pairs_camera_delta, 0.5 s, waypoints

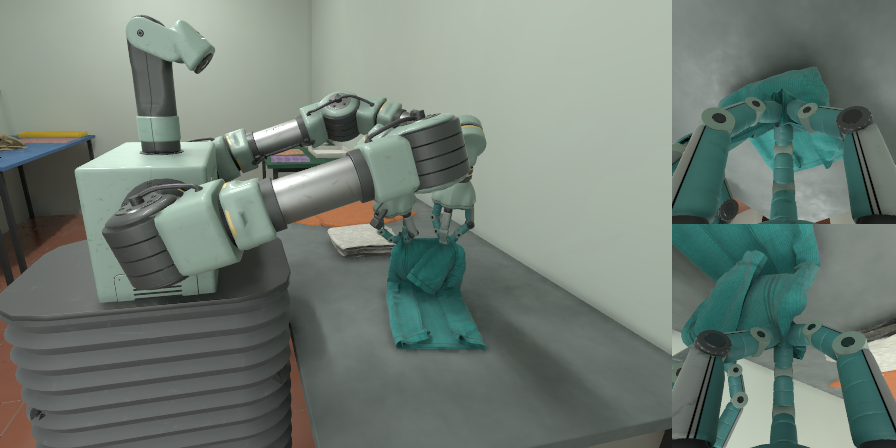R 156 33 929, 29 78 56, -50 -38 78, 3, tips 0 -11 143, 9 5 143, -8 4 143. L 258 36 931, -3 90 43, 100 2 4, 4, tips 0 11 144, 8 -5 142, -8 -5 143. Base. Camera 473, 2 -95 -32

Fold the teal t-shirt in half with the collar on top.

R: position x=+0 y=+1 z=-29 rotation rx=-0.6 ry=+0.1 rz=-0.3 grip=+9 thumb thumb_x=+0 thumb_y=+17 thumb_z=-10 index index_x=-24 index_y=-13 index_z=-18 middle middle_x=+23 middle_y=-13 middle_z=-18 | L: position x=+0 y=+1 z=-29 rotation rx=+1.0 ry=-0.3 rz=+1.1 grip=+6 thumb thumb_x=+0 thumb_y=-19 thumb_z=-11 index index_x=-21 index_y=+13 index_z=-17 middle middle_x=+22 middle_y=+13 middle_z=-16 | base forward=+0 left=+0 turn_left=+0.0
